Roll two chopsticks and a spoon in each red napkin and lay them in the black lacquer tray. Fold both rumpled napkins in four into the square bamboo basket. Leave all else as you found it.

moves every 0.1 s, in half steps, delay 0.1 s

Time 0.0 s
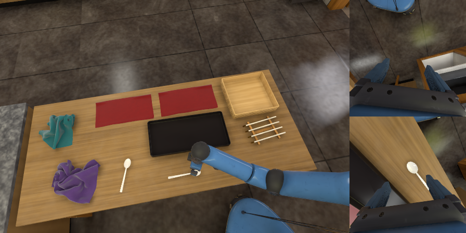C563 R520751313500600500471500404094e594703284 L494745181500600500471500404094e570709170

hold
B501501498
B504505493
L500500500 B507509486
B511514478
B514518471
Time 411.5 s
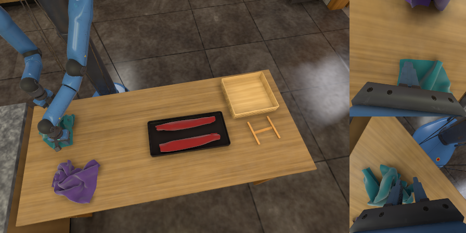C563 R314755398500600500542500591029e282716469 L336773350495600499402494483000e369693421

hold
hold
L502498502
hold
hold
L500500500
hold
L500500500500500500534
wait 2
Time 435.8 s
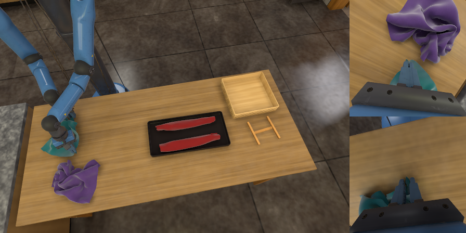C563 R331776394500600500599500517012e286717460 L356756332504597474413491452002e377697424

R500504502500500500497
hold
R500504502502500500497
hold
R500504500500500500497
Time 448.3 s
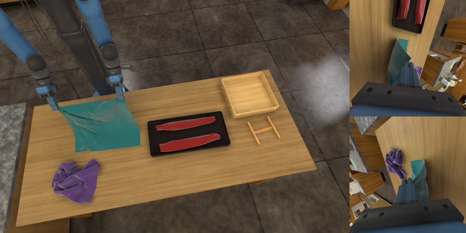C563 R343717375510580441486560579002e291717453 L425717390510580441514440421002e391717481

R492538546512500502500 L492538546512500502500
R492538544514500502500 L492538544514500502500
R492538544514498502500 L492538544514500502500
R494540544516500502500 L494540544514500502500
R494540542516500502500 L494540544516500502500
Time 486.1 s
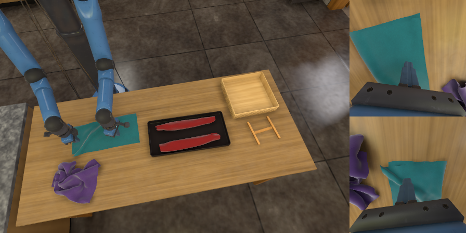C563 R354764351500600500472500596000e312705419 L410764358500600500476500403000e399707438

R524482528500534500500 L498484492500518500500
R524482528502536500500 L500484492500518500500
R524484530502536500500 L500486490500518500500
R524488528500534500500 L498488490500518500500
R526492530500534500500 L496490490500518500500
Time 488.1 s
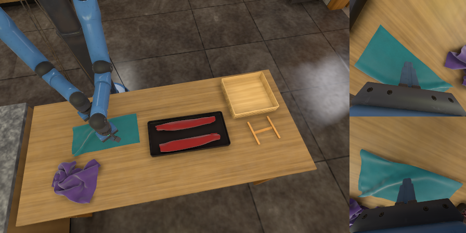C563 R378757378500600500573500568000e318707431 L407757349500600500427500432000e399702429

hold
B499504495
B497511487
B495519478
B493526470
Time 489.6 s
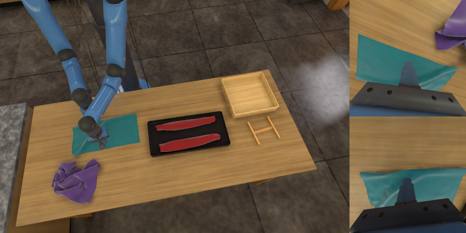C563 R380757384500600500594500535000e345707455 L396757346500600500406500465000e418702422

B491536456
B492530463
B494524471
B496517479
B498510488
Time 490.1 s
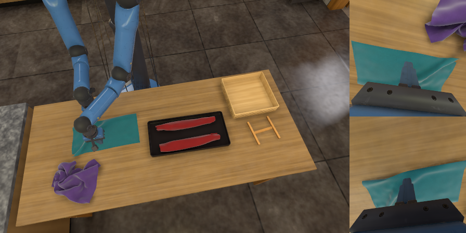C563 R381757386500600500598500520000e357707461 L391757345500600500402500480000e425702418

hold
hold
hold
hold
hold
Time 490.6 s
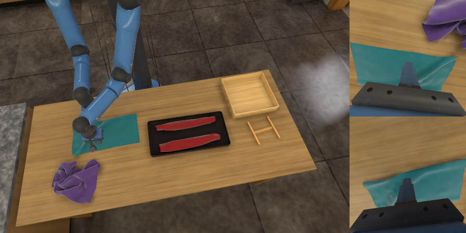C563 R381757386500600500598500517000e359707462 L389757345500600500402500482000e425702417

hold
hold
hold
hold
R500504500500500500540 L500504502500500500540
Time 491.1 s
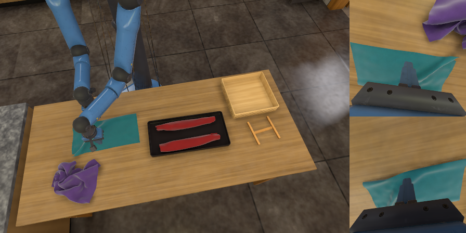C563 R381757385500600500598500518000e359707462 L390757345500600500402500482000e425702417

R504508500500500500540 L502508502500500500540
R506514498500500500540 L504516500500500500540
R508520496500500500540 L506522500500500500540
R508526496500500500540 L506524502500500500529
R508526496500500500535 L504526502
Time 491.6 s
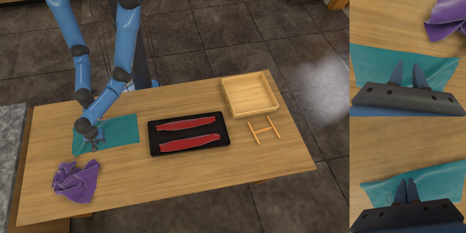C563 R382760385500600500598500518015e359707461 L391760345500600500402500482035e426702417

R508526496 L504526502
R510526496 L504526502
R508526498 L504526502
R506524498 L504524500
R504524498 L502524500
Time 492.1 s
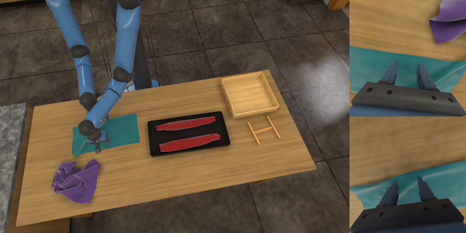C563 R385769384500600500598500517050e361706460 L392769346500600500402500482050e426703417

R502522500 L500524500
R500520502 L500520500
R498518502 L500516502
R500514500 L500514500
R500510500 L500510500
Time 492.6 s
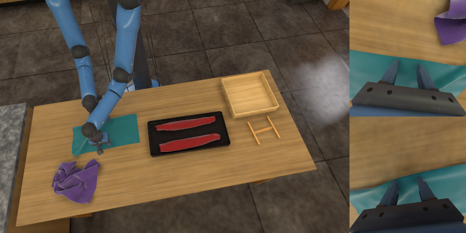C563 R385774384500600500598500518050e361705459 L392774346500600500402500482050e426702417

R500508500 L500506500
R500506500 L500506502
hold
hold
R500504500500500500497 L500506500500502500497
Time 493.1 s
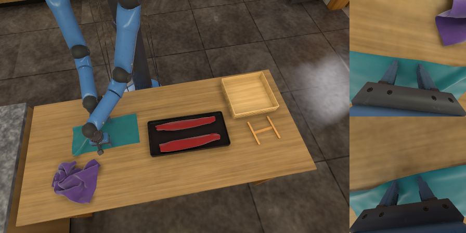C563 R385776384500600500598500518050e361705459 L392775346500600500402500482050e426702416

L500506500500502500508
hold
R500504500500500500508
hold
R498504500502500500497 L502506502502500500497
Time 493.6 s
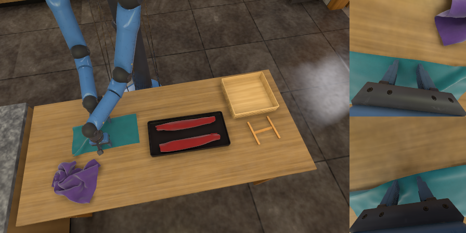C563 R385776384500600499598500518047e361705459 L392775346500600499401500483048e426702417

hold
hold
R500504500500500500508 L500506502500500500496
R500504500500500500497
L500506502502500500497
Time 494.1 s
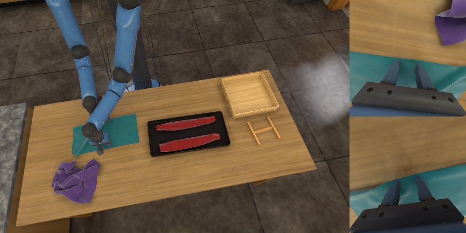C563 R385776384500600500598500517044e361705459 L392775346500600499401500483044e426702417

hold
L502506502500500500497
R500504502500500500497
L500506502502500500497
R500504502500500500497
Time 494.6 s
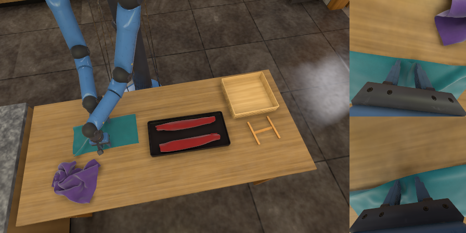C563 R385776384500600500598500517038e361705459 L392775346500600499401500483038e426702417

L502506502500500500497
R498504500502500500497
L500506502502500500497
R500504500500500500497
L502506500500500500497
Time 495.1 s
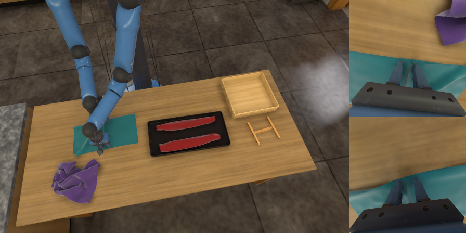C563 R385776384500600500598500517030e361705459 L392775346500600500401500483030e426702416

R500504502500500500497
hold
L500506502
hold
hold
R498504500502500500497 L500506502502500500497
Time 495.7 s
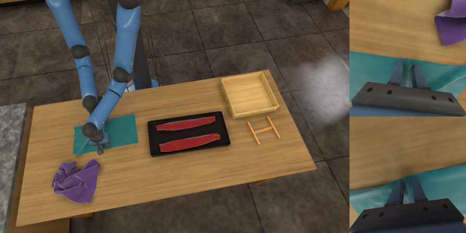C563 R385776384500600499598500517027e361705459 L392775346500600499401500483027e426702417

hold
R500504500500500500497
hold
R500504502500500500497
L502506502500500500497
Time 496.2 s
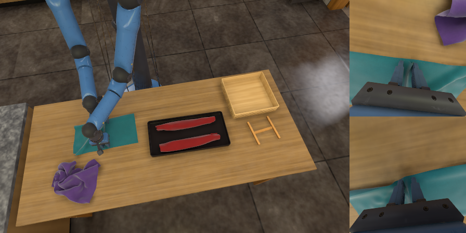C563 R385775384500600499598500517018e361705459 L392775346500600500401500483024e426702417

R498504500502500500497
L500506502502500500497
R500504500500500500497
L502506500500500500497
R500504502500500500497
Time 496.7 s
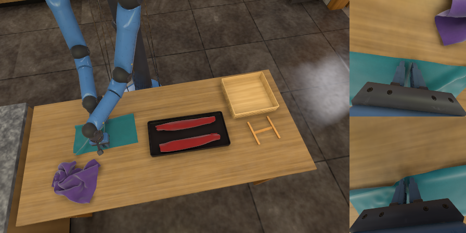C563 R385776384500600500599500517013e361705459 L392775346500600499401500483016e426702417

L500506502502500500497
R500504500502500500497
L502506502500500500497
hold
L500506502502500500497
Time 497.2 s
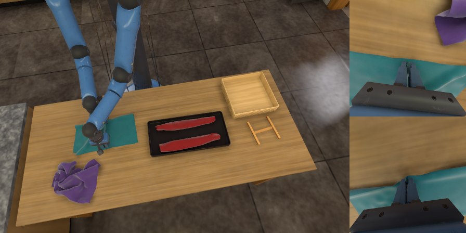C563 R385776384500600500599500517007e361705459 L392775346500600499401500483011e426702417

hold
L502506500500500500497
hold
hold
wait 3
R500502502500500502497 L502502502
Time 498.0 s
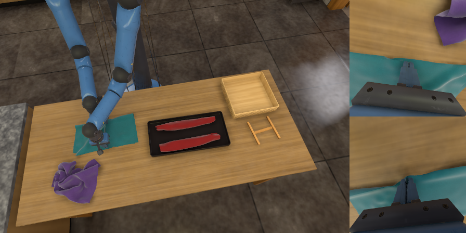C563 R385775384500600500599500517007e361705459 L392775346500600499401499483002e426702417

R500498502 L502500502
R500492500 L502494502
R500486500 L500488500
R500482502 L500484500
R500480502500500500497 L500482500
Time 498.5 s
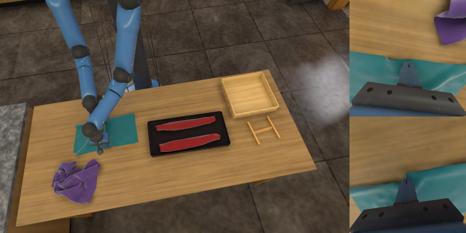C563 R385773384500600500599500517002e361706460 L392773346500600499401500483002e426703417

R500482500 L500484500
R500484500 L500486500
R500488500500500500506 L500488500
R500492500 L500492500
hold
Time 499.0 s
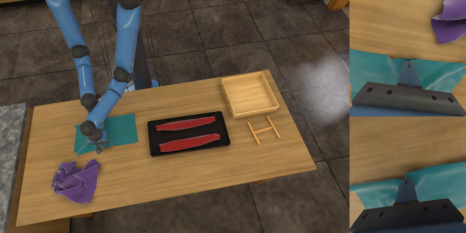C563 R385769384500600500599500517002e361706460 L392770346500600499401500483002e427703418

R500498500
hold
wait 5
R500502500 L500500500
R500504500 L500504500
R500510500 L500508500
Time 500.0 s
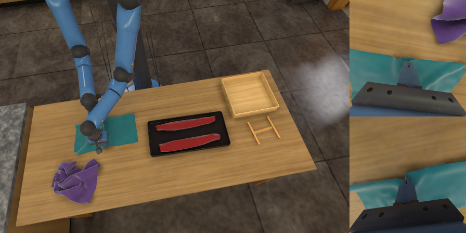C563 R385770384500600500599500517002e361706460 L392770346500600499401500483002e427703418

R500514502 L500512500
R500516502 L500514500
R500516500 L500514502
R500516500 L500514502
R500516500 L500512500
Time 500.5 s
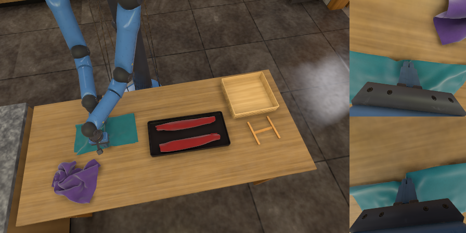C563 R385774384500600500599500517002e361705459 L392774346500600500401500483002e426703417

R500512500 L500510500
R500508500 L500506500
hold
hold
L500502500
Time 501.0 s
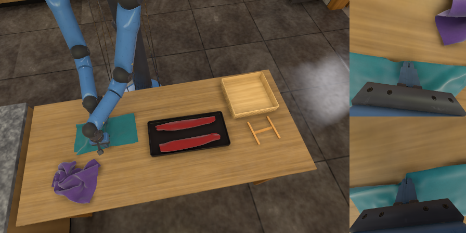C563 R385775384500600500599500517002e361705459 L392775346500600499401500483002e426702417

hold
L500504500
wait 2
R500502500500500500540 L498504500502500500540
R500502500500500500540 L498504500502500500540
R500502500500500500540 L500504500500500500540
R500502502500500500540 L502504500500500500540
R500502502500500500540 L502504502500500500529
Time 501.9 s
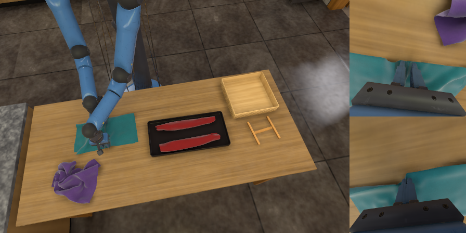C563 R385775384500600500599500517014e361705459 L392775346500600500401500483032e426702416

R500502500502500500532
hold
R500502500500500500500
hold
hold
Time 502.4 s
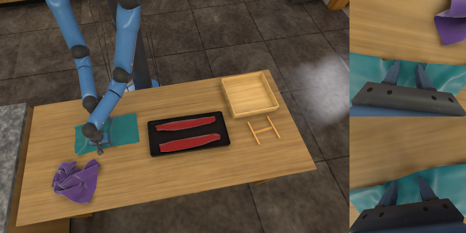C563 R385775384500600500599500517053e361705459 L392775346500600499401500483053e426702417

hold
hold
hold
R500498500 L500500500502496500500
R500492502 L500492500502490500500
R500484502 L500482500500486500500
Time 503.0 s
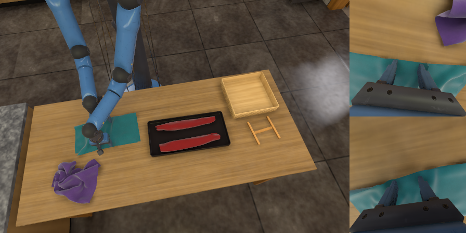C563 R385775384500600500599500517054e361705459 L392775346500600500402500479054e426702416

R500480502 L500476502500484500500
R502482502 L500478502500486500500
R502486502 L500484500500490500500
L500492500
hold
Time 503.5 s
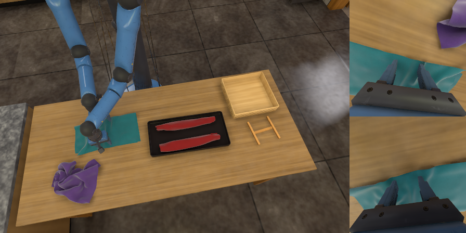C563 R385771384500600500599500517054e361706460 L392770346500600500405500469054e426703417

hold
hold
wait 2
L500498502
L500496502
hold
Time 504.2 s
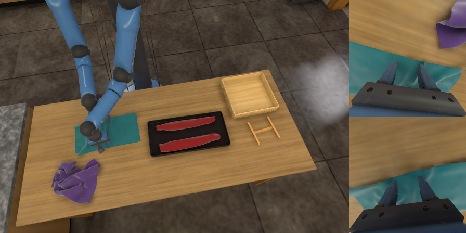C563 R385771384500600500599500517054e361706460 L392770346500600500405500469054e426703417

hold
hold
L500500500500494500497
R500498502500498500500 L500500500500488500500
R500498504 L500498500500478500500
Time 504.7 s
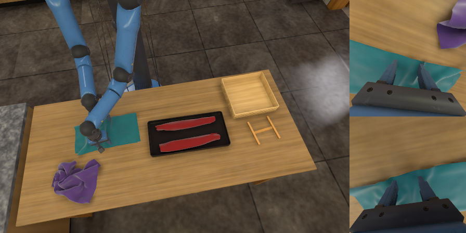C563 R385771384500600500598500518054e361706460 L392770346500600500406500465054e426703417

R500498504500498500500 L498498500500470500500
R500498504500496500500 L498498498500468500497
R500498504 L498498498500466500500
R500498504500498500500 L498498500500464500497
R500498504500498500500 L498498500500464500500
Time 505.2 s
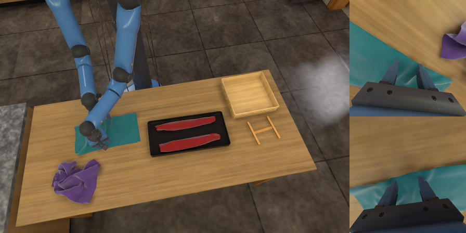C563 R385770385500600500598500520054e361706461 L391769346500600500422500438045e426702417

R500500506500496500500 L498498500500466500497
R500500506 L498498500500466500500
R500498504500498500500 L498498500500464498497
R500496504500498500500 L498498498500464498500
R500498504500496500500 L498498498500466500500
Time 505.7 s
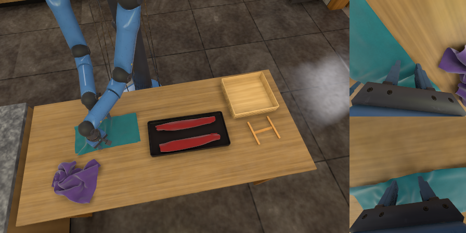C563 R385770386500600500597500522054e360707462 L391769345500600500444500417039e426702417

R500498504 L498498500500466500500
R500498504500498500500 L498498500500464500500
R502498504500498500500 L498498500500464500500
R502500504500498500500 L498500500500464500500
R500502504500498500500 L498502500500466500500
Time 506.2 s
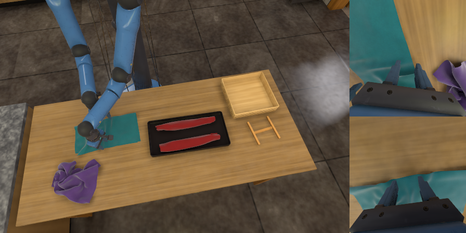C563 R385770387500600500597500525054e360707463 L390769345500600500478500402039e425702416

R500502502500498500500 L498504500500466500500
R500504502 L498508500502464500500
R500506502 L498510500502466500500
R500506502 L498508500500470500500
R500504502 L500506502500476500500
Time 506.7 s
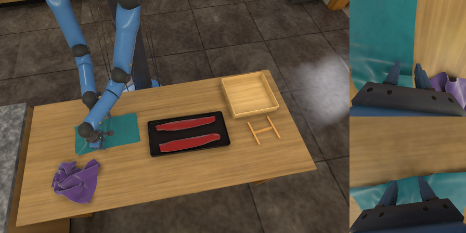C563 R385771388500600500597500526054e360708464 L390771345500600501510501401039e425701415

L500504502502484500500
hold
hold
hold
R500504500 L500504502
R500508500 L500508502
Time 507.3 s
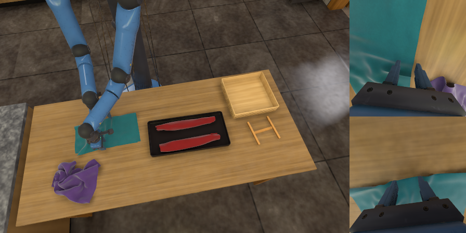C563 R385772388500600500597500526054e360708464 L389771345500600502517502402039e425701415

R502510500 L502512502
R502514500 L502512502
R500514500 L500514502
R500512500 L500512502
R500508498 L500508502
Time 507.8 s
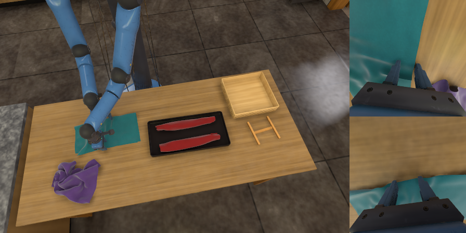C563 R385775388500600500597500526054e360707463 L390775346500600502517502402039e424700415

R500504500
hold
L500504500
hold
hold
L500504508500500500497
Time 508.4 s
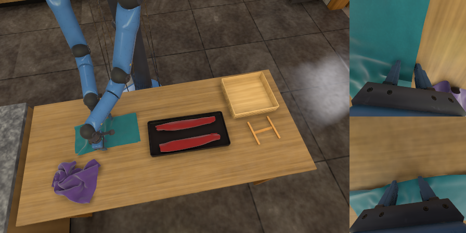C563 R385776388500600500597500526054e360707463 L390775346500600502517502402039e424700414

L498504514
L498504518
L498504516500500500497
L498504512
L500504506500500500497
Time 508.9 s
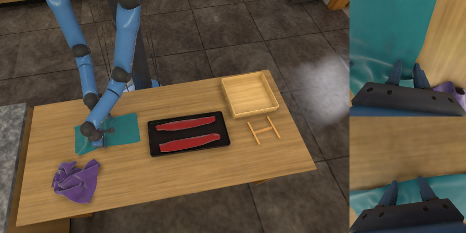C563 R385776388500600500597500526054e360707463 L389775349500600502517502402032e425702417

hold
L500504500500500500497
hold
L500504500500500500497
hold
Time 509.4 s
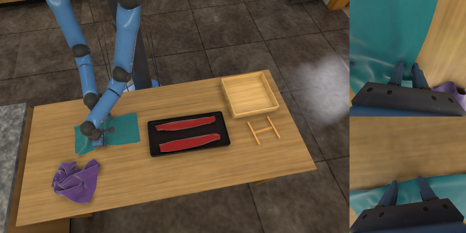C563 R385776388500600500597500526054e360707463 L389775350499600502517502402024e425703418

L502504498500500500497
hold
L500504498498500498497
hold
L500504498500500500497
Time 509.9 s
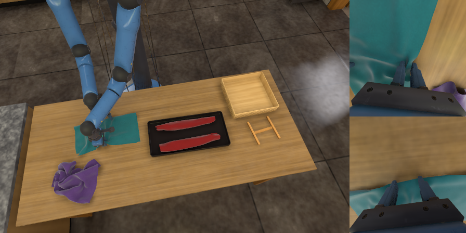C563 R385776388500600500597500526054e360707463 L389775350500600502517502402019e425703418

hold
L502504498500500500497
hold
L500504500500500500497
hold
L500504500500500500497
R500504500500500500497
hold
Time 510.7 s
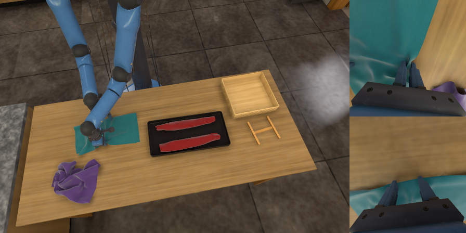C563 R385776388500600500597500526054e360707463 L389775350500600502517502402013e425703418

hold
R500504500502500500500
R500504500502500500497
hold
R500504502500500500497
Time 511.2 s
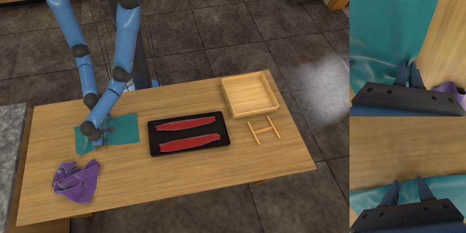C563 R385776388500600500597500526048e360707463 L389775350500600502517502402013e425703418

hold
R498504502502500500497
hold
R500504500500500500497
hold
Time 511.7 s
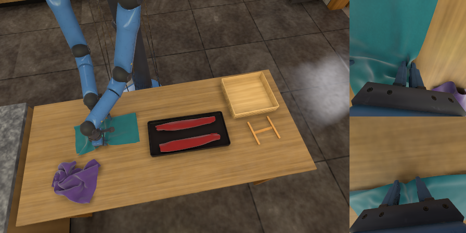C563 R385776388500600499597500526039e360707463 L389775350500600502517502402013e425703418

R500504502502500500497
hold
R498504500502500500497
hold
R500504502500500500497
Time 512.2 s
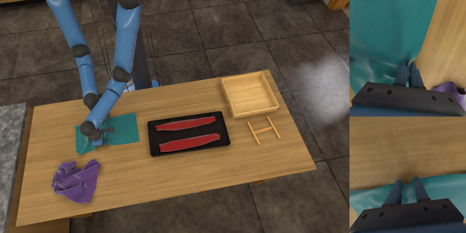C563 R385776388500600500597500526033e360707463 L389775350500600502517502402013e425703418

hold
R500504502500500500497
hold
R498504500502500500497
hold
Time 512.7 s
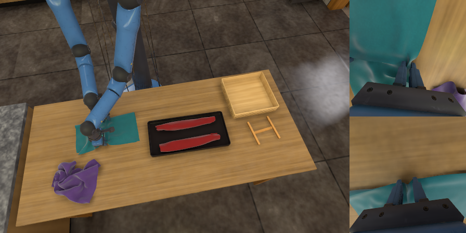C563 R386776388500600499597500526025e360708464 L389775350500600502517502402013e425703418

R498504502502500500497
hold
R500504502500500500497
hold
R500504500502500500497
